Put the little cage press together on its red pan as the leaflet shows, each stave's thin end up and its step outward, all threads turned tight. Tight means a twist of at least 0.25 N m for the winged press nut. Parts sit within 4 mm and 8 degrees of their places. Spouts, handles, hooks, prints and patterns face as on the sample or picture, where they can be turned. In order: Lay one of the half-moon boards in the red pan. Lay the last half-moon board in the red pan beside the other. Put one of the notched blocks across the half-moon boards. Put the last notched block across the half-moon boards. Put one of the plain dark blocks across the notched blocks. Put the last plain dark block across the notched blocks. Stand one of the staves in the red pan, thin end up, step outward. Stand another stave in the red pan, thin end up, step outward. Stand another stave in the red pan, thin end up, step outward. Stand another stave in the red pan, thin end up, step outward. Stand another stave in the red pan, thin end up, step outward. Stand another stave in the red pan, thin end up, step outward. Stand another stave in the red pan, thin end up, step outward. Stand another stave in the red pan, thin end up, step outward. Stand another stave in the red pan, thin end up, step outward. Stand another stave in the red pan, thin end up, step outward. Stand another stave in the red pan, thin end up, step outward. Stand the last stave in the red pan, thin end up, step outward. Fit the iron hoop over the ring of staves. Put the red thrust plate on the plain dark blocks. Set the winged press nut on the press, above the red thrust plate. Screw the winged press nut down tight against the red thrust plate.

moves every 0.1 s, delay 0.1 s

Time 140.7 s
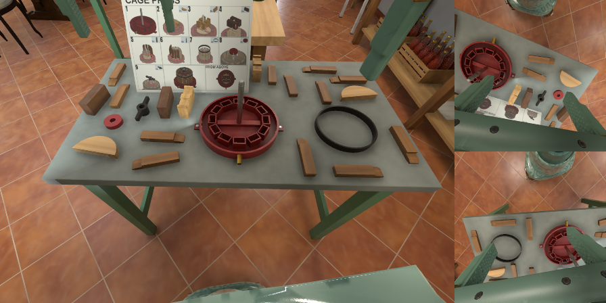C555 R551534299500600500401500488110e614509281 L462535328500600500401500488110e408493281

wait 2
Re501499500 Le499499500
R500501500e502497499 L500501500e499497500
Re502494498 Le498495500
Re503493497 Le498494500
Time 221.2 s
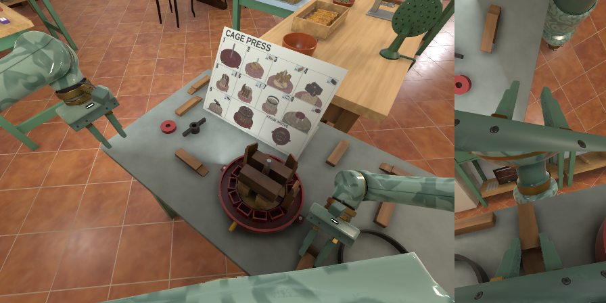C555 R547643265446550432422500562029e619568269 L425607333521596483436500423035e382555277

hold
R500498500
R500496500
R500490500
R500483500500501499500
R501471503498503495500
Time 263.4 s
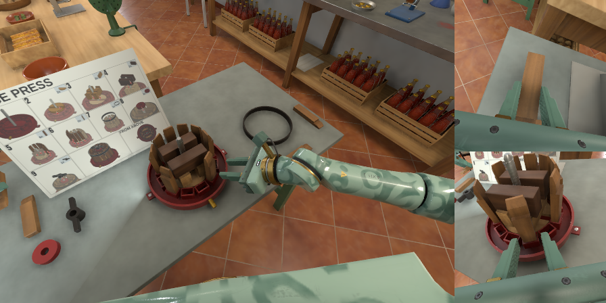C555 R498620319424555535542501591035e607581275 L334635313469576557577485562029e381591216

R556485528492505491500 L562481476502487473500e512504473
R555488536492507490500 L564483477501487473500e512504475
R554491542492508490500 L566485479500486473500e512503478
R552494545493508492500 L568486481499486473500e510502482
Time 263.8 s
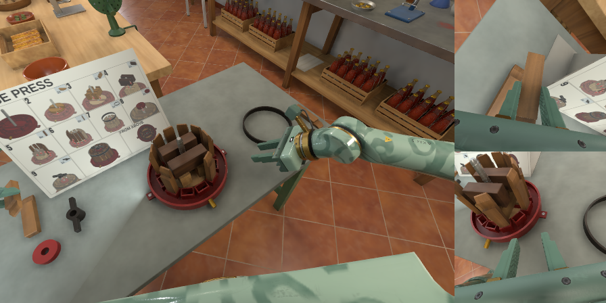C555 R520614329434567533548505587035e618563276 L358627303487582555554459574029e386593205

R551496548495509493500 L570486485498486472500e508501486
R548500548498510495500 L570486490497485471500e504500493
R548502550500510496500 L571486495495484470500e501501500
R547507550502510498500 L571488501493484469500e499503509
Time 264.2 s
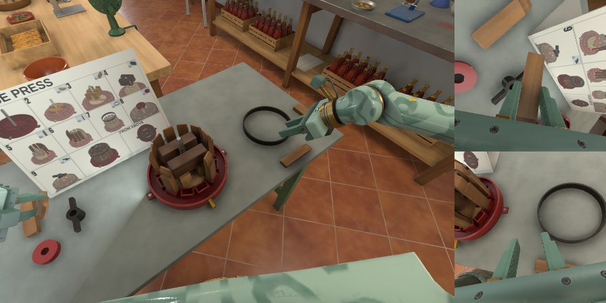C555 R541613348445576535560506580035e620556277 L386621297508585553518447583029e389593199

R547510550504511500500 L570489508492483468500e498506518
R545516548506511502500 L567490516491483468500e499509527
R545521547507511503500 L565492523489483468500e503513535
R543527544508511504500 L562494529488484468500e510516541
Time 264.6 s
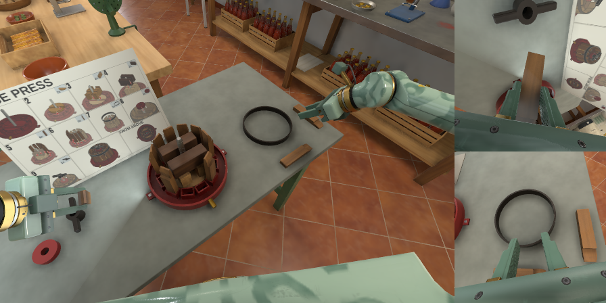C555 R561616369451574546571503571035e617558280 L414617299532582548476458588029e389596205

R539533539508510504500 L558498532488485470500e518518541
R532536531507508504500 L551501532489488475500e523518538
R524535522506506503500 L542504528491491482500e525516532
R514530512504504502500 L530506521494494489500
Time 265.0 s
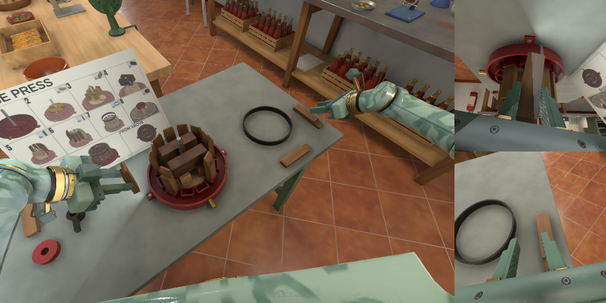C555 R579630386454565560580501560035e605571285 L440616312555572542446493584029e398604224

R506521505 L519505513498497494500
R502512501 L509503507
L503501502500500499500
hold
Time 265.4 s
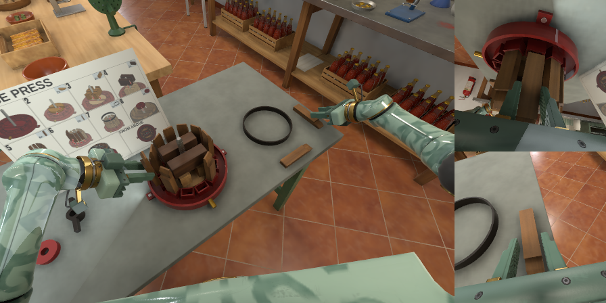C555 R582637388454563563581500559035e601575287 L447618317559570542442500582029e402606228

hold
R500501499500500500519 L503500502
R500502499 L506502504500500499500
R500506498 L507504504
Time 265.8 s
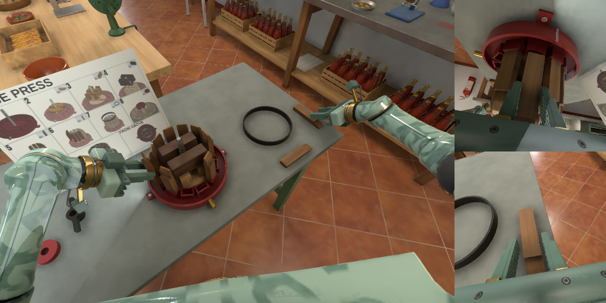C555 R582638388455563563581500558050e601575287 L447618317559569541442500582029e402606228

R499510497500501499500 L505507503
R499513497 L503513501
R499512498 L501517500
R500509500 L500517499e509504495
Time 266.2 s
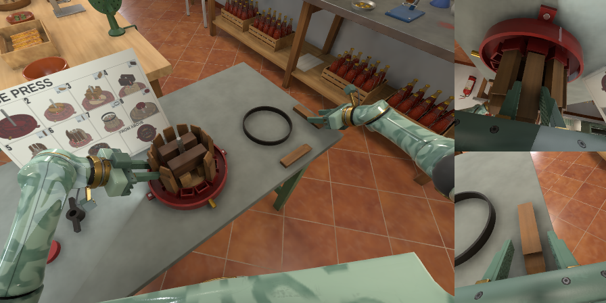C555 R582642387456563563582499558054e598577288 L450622319559569541442501582029e406607228

R500505500 L500513499e508503496
L500507499e505502498
hold
R500500500
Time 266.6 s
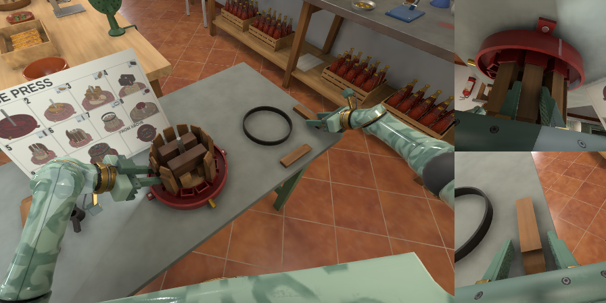C555 R582644387456563563582499558054e597578288 L450627319559569541442501582029e408608227

R500500500 L500500500499500500500
hold
hold
R500500499500500500460 L500500499500500500510
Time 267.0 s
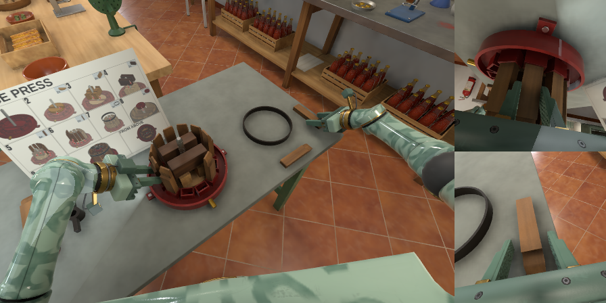C555 R582644387456563563582499558054e597578288 L450627319559569541442501582029e408608227

R500500500500500500460 L500500499500500500506
R500499500500500500460
R500499500500500500471
hold
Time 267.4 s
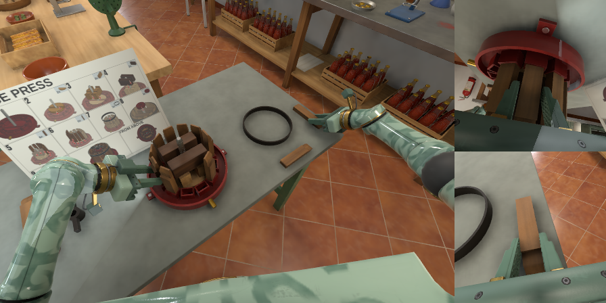C555 R582645387456563563582499558029e597578288 L450627318559569541442501582035e408608227

R500498500 L499498499
R500496500 L496496498
R500491499499500501500 L492491495500501501500
R498485498497502502500 L487488491501503502500
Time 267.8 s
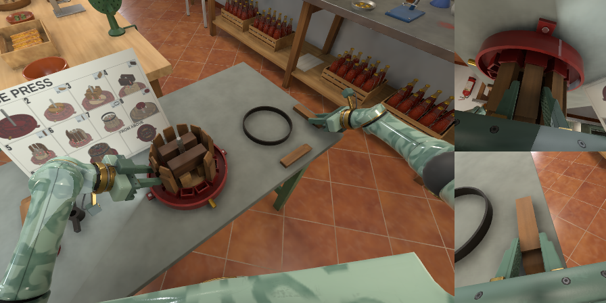C555 R582644387456563563582499558029e597578288 L449626318559569541442501582035e407608227

R492477495492505506500 L477488488501508506500
R486474490487509510500 L466491486502514511500e467482501
R478474483481513515500 L453497485502522516500e462476503
R471475478476516518500 L442503483503527520500e459472504
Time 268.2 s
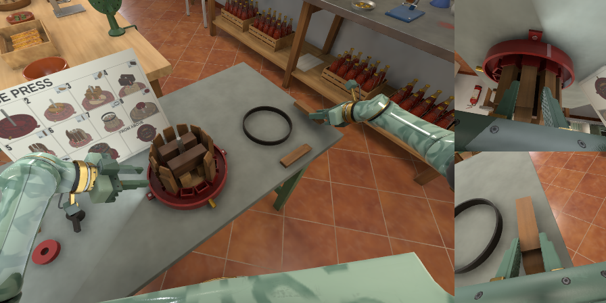C555 R579636385455566560585512551029e604572286 L440622314557574536451495587035e397603226

R465477474474517518500 L435507483502530519500e461470504
R460479472473518517500 L431509483501531518500e467471505
R456480470472519516500 L428510484500532516500e473473506
R454482469472520515500 L429512484499532514500e479477509
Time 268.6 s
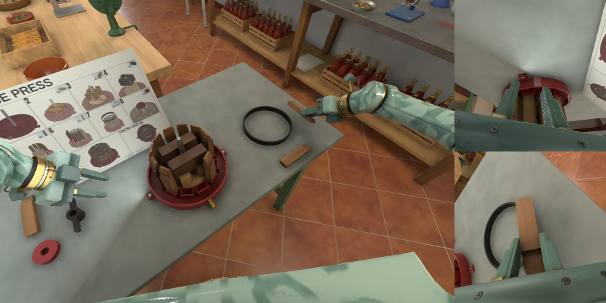C555 R565627376451573547587546520029e611563284 L414625308547586517494484598035e382592228

R453482469472520514500 L430513484498533512500e484481512
R452483468472520513500 L431514484497534511500e490485516
R450485467471520512500 L433516485496534509500e495490520
R449485467471521511500 L436517486495533508500e500494524
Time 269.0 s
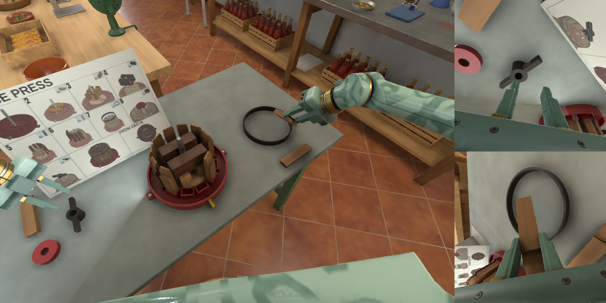C555 R546620363446578533574562474029e612559286 L385630302535594496542488590035e375583232

R449486468471521509500 L446518488494530506500
R449487468470521508500 L457517490494526504500
R448489468470521507500 L473514494496518503500
R448490468471521506500 L486510497498510502500
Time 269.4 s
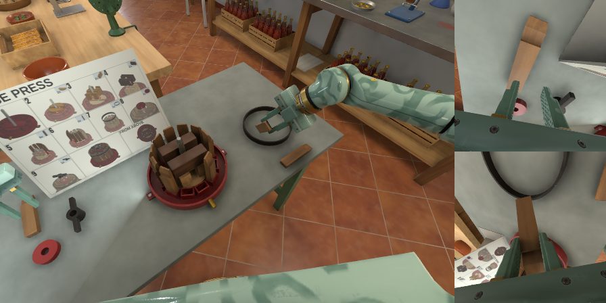C555 R525614350443580516551551431029e607559291 L362637297523595477576497564035e376581243

R450492470471521505500
R452495473472520504500 L499502499
R457499477476517503500
R465500483481513501500
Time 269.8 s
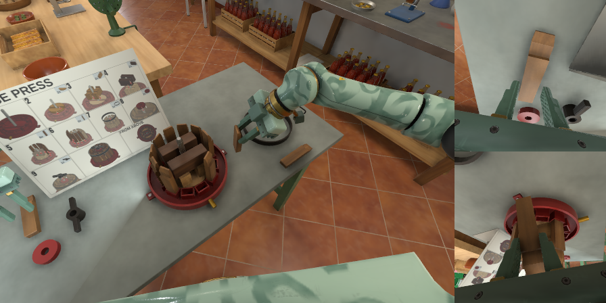C555 R503611338439579501523519405029e596563298 L358639296519594473582500557035e377582245

R476501489488508501500
R486501494494504501500
R495501498
R499500499500501500500
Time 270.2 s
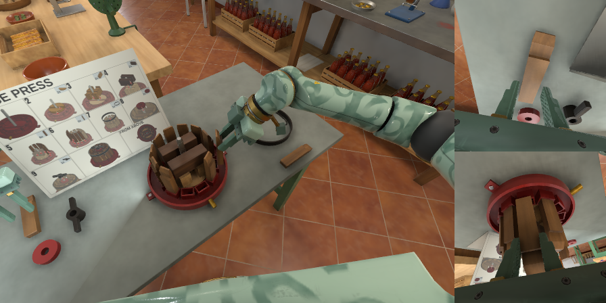C555 R492612333437578493510500401029e589566301 L358639296519595473582500557035e377582245

hold
hold
R497500499 L500501500500500500519
R494500498 L501503500
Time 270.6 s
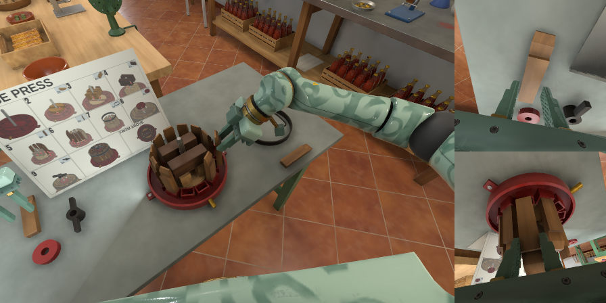C555 R492612333437578494509500400029e589566301 L358639296519595473582500557035e377582245

R491501498500500501500 L501509500500501500500
R491503498 L501514500
R494506498 L500513500
R498509499 L500509500
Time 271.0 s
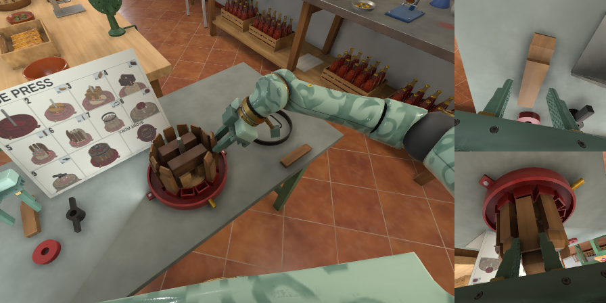C555 R489613333437577494509500400029e587567301 L358643296519594473582500557054e378583246

R500513499 L500504499
R501516499
R501514500 L500500500
R501510500
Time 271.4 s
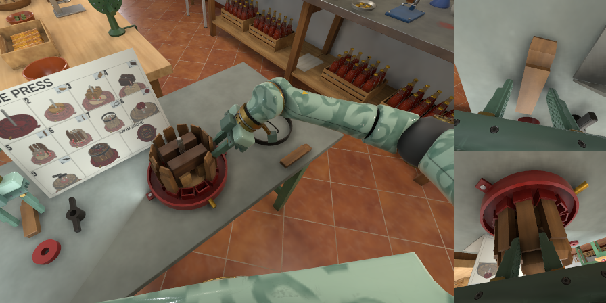C555 R488619332437577494509500400029e585571300 L358645296519595473582500557054e379584247

R500505500
hold
hold
R500500500500500500510 L500499500500500500460
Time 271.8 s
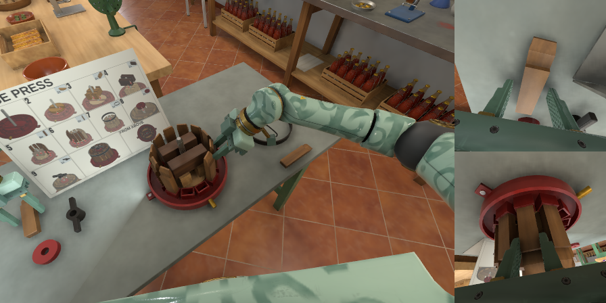C555 R488621333436577494509500400029e585571300 L358646297519595473582500557054e379584247

R501500500500500500506 L500499500500500500460
L500500499500500500461
R500500499 L500500499
R500499499 L500499499
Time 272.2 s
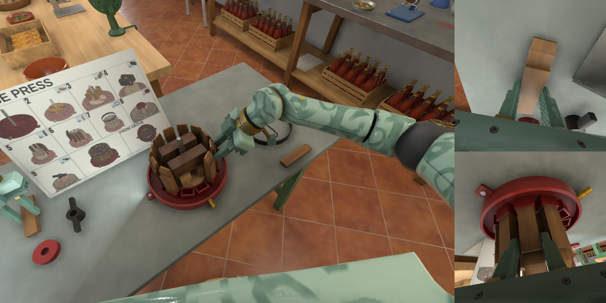C555 R488621333436577494509500400035e585571300 L358645297519595473582500557029e379584247

R502497500 L500498500
R506493501 L500494500
R510488501501499500500 L501489499
R516484502504495500500 L504481499502501499500
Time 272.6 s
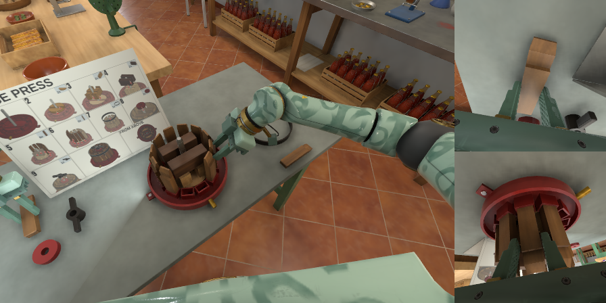C555 R489620333437577494509500400035e586571300 L358645297519595473582500557029e379584247

R521483504509489500500 L508473498506503498500
R528484507514482500500 L516468499513505496500e489498468
R533486510519476500500 L527466499520508493500e494504457
R537489511522472499500 L540468501526511492500e503512454
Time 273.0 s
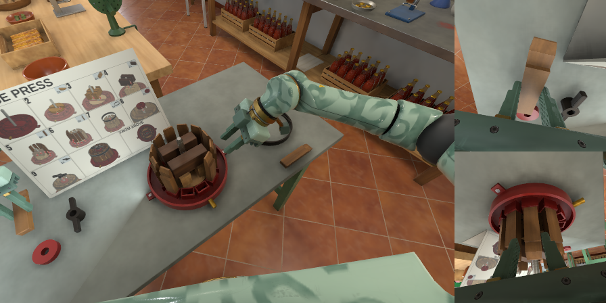C555 R498613334438578494524512404035e593565299 L361635296520596481584493553029e375582238

R539490513522470499500 L549472503529513493500e516522457
R541492515522469499500 L556477506531513494500e531533464
R541493515522469499500 L559482508530512496500e544540474
R540494516522469499500 L561486510529512497500e554542482
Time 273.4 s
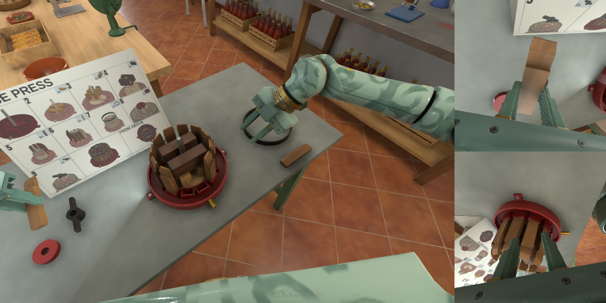C555 R513610340441581494559538429035e601558297 L380623297529595515590468530029e380591221

R539494515522469499500 L559489512527511499500e559539490
R536495514521469499500 L549492511522508500500e554530495
R532496512519471499500 L535495509515505500500e541519498
R525497509516475499500 L520497505508503500500e525510499
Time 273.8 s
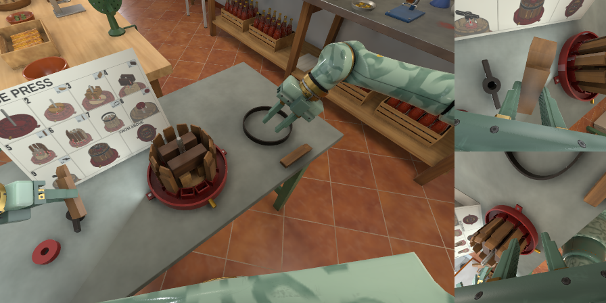C555 R530607346445584494582552476035e606553294 L403618301535583544591460503029e403606216

R516498507512482500500 L508499502e511504500
R509499504507489500500 L502499500501500500500e503501500
R504500501 Le500500499
hold
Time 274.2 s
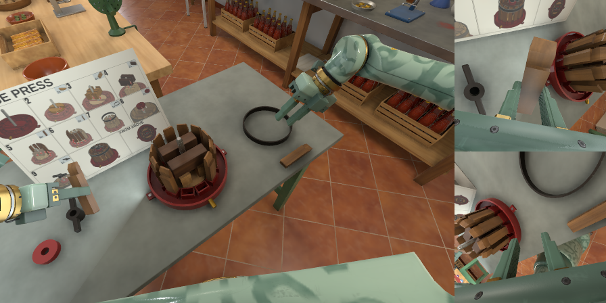C555 R537606349447585495585553508035e608551293 L409618303536579549591460497029e409609216

hold
hold
L500500500 B500498503
B498491514
B497482529
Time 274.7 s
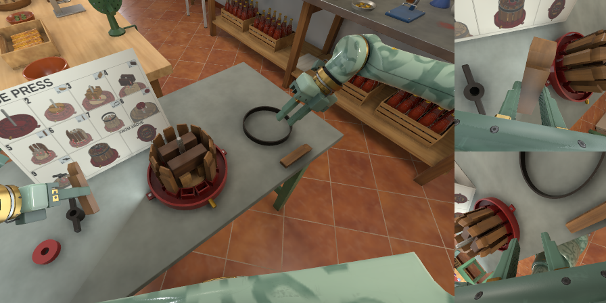C555 R538607349448585495585553509035e608551293 L409618303536579549591460498029e409608215

B495472544
B494464557
B494458566
B494454574
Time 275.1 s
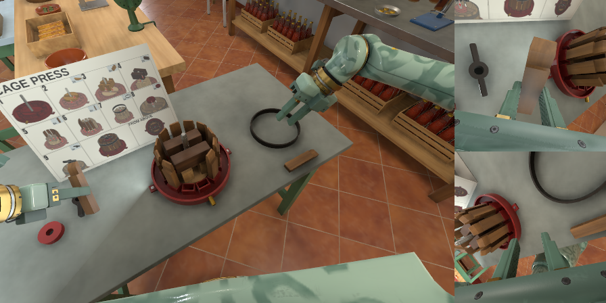C555 R538607349448585495585553509035e608551293 L409618303536579549591460498029e409608215

B494452576
B493452576
B494455570
B494460563
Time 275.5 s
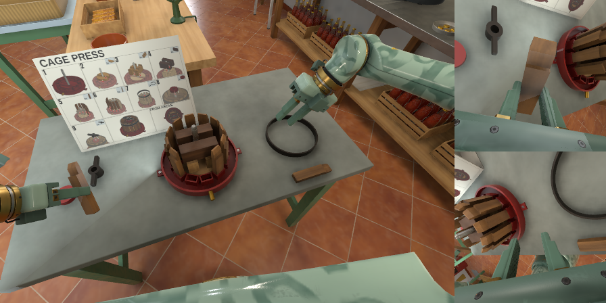C555 R538607349448585494585553509035e608551296 L409618303536579550591460498029e411609213

B495467553
B496475540
B497485524
hold
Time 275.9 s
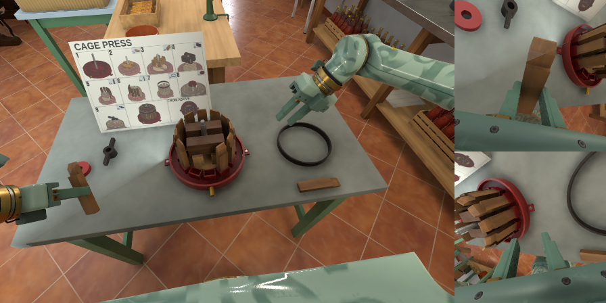C555 R538607349448585494585553509035e608551294 L409618303536579550591460498029e410609215

hold
hold
hold
hold
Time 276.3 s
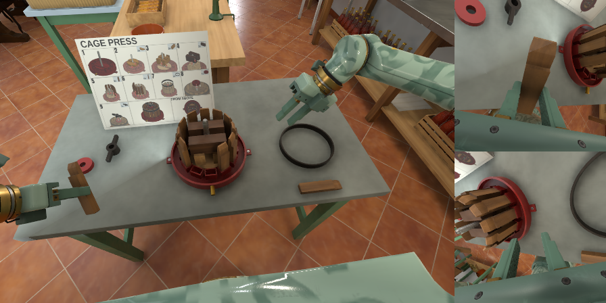C555 R538607349448585494585553509035e608551293 L409618303536579549591460498029e410609215

hold
hold
R502501498503496502519 L509499502504501501500
R506503495506491505500 L521499506508503501500
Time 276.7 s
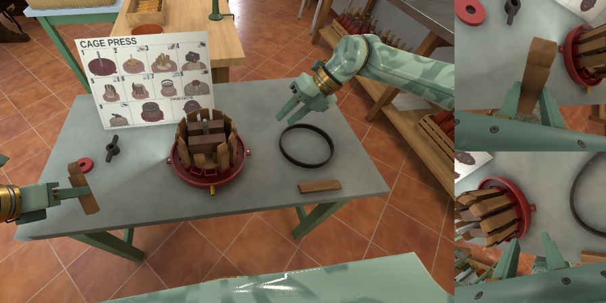C555 R538607349448585495584553509038e608551293 L409618303536579550592460497029e411609215

R514508489511483509500 L539498511514505502500e550512501
R520512484515478513500 L551498515518506504500e568512500
R525515482517477514500 L554498517519506505500e570506497
R526516481517478513500 L551498517518505504500e545500486
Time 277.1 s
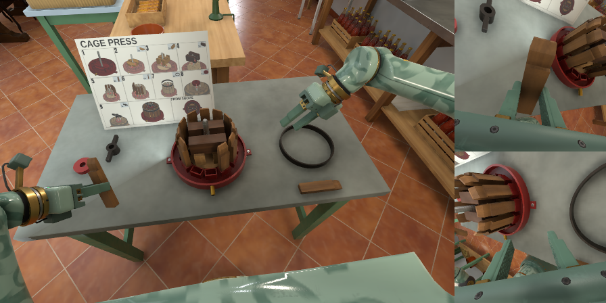C555 R543610345439579494574559534054e613553287 L423618307537570561592464485029e428613215

R526517480518479512500 L549498518518505504500e492495469
R527518479519479513500 L550500518518505505500e453492466
R530519477520479514500 L552502516518505506500e449491480
R534523475523479515500 L555503518519505506500e467495496
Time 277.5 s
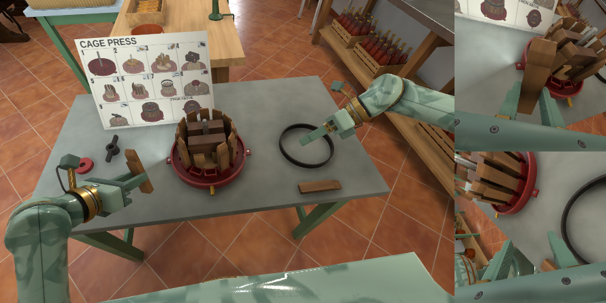C555 R555618335427567493543555571054e621557275 L447617315538554576593478469029e426611205

R537526474526479516500 L556504519520504507500e485500508
R536527474528479517500 L549504518517504506500e498503513
R533527476528481517500 L538504515513503505500e505503514
R528525479526484515500 L524504512508502503500e504502512
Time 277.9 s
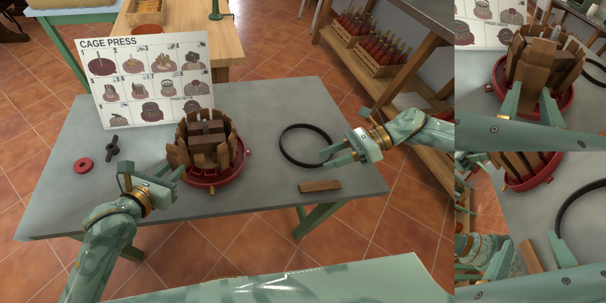C555 R568627325417554492513534593054e623560269 L466618322538538585592494462029e423611208

R522523483522487512500 L513504507e501502509
R514517489516491508500 L505503503501500501500e499501505
R507511494509495505500 Le499500502
R502505497504497502500 L499500500500500500500
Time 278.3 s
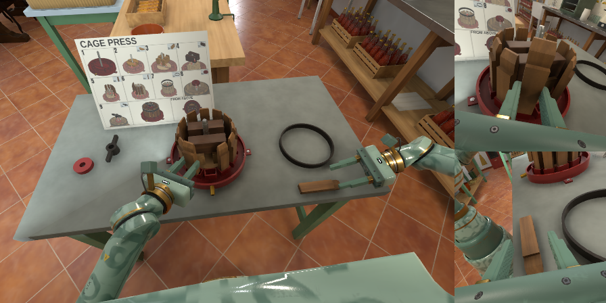C555 R578637318409541491491502600054e619568268 L474619325538532587592501460029e425612212

hold
R499500500
hold
R500500500 L500500500
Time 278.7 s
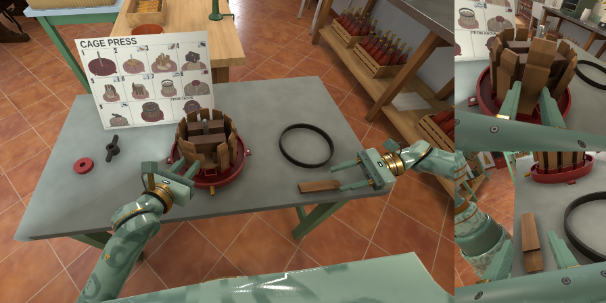C555 R578638317409540490489500599054e619569269 L473620325538533587592500460029e424612212

R500503499 L501501503
R499507498 L503502506
R499512498 L503505507e496501510
R499515498500500499500 L503508505499500499500e492500509
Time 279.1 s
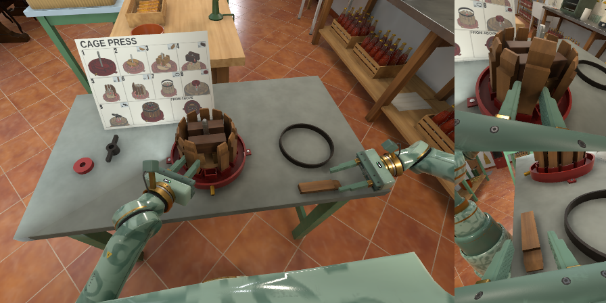C555 R578640317409540490489500599054e618571269 L474620327538533587592500460029e424612214

R499513498 L501513503e490499507
R499508499 L500516500e490498504
L500516499e492499502
R500501500 L500514499e494499501
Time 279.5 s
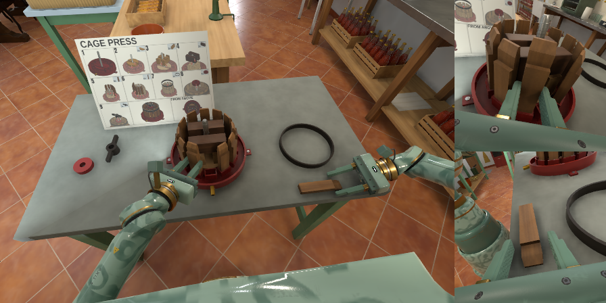C555 R578645317409541490489500599054e615573270 L475626328538533586592499460029e421612216

L500508500e497500501
Le499500500
hold
hold
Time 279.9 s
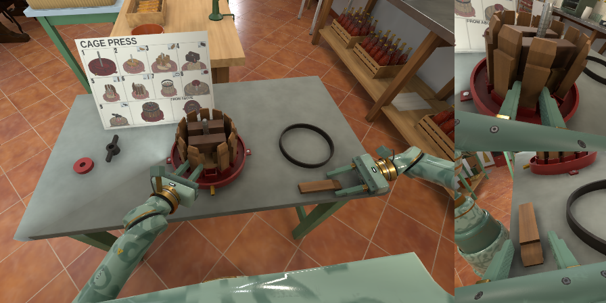C555 R578645317409541490489500599054e615573270 L475628328538532587592499460029e420612217

hold
R500500500500500500460 L500502500499500500510
R500500500500500500460 L500502500499500501506
R500499500500499500460
R500499499500499500471 L500499499500500500500
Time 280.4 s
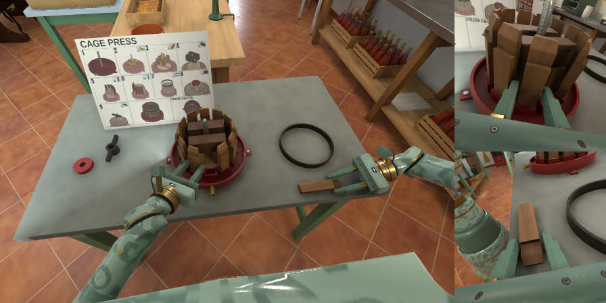C555 R578645317409541490489500599029e615573270 L475629328538533586592500460035e420612217

R500499500500500500500
R499499500 L499499498
R500497500 L497498496
R499491499501500500500 L495496490e486496495
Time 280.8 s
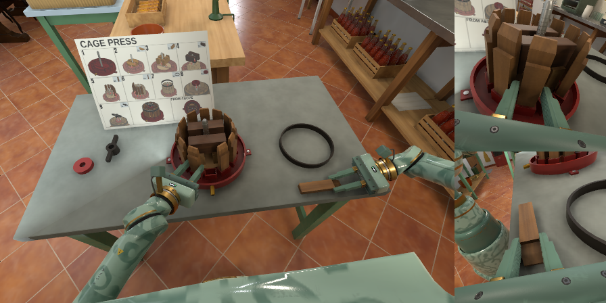C555 R578645317410541489488500599029e615573270 L475629328538533586592500460035e420612216

R497485499503499499500 L491494486498500500500e478494495
R491479498509497495500 L483495485493499500500e468491500
R483474498516495492500 L473497488488498500500e459487507
R470471497523492488500 L459500495481497501500
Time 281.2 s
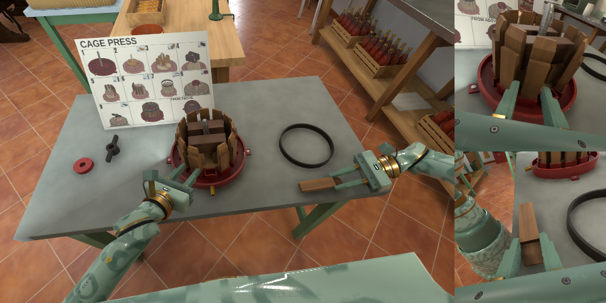C555 R576639316411545490487495599029e620568267 L471627323537537585592498461035e412609215

R459473496527490485500 L448504501477496501500
R450474496529488483500 L439505506474494501500e453473528
R446475496528487483500 L435505509475493502500e458471529
R443477496527486483500 L434505511476493503500e463470529
